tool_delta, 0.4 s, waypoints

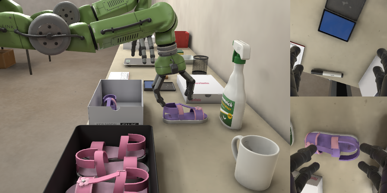R 102 298 730, 21 98 3, -97 21 -12, 73, tips 18 -45 147, 18 44 146, -18 44 146, -18 -44 146. L -9 234 1040, 0 100 0, 36 0 -93, 126, tips 18 74 147, 18 -74 147, -18 -74 147, -18 74 147. Camera 384, 0 38 93, 100 -1 0

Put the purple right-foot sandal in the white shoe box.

R498512546500500501501t500500500i500500500m500500500r500500501 L500500500
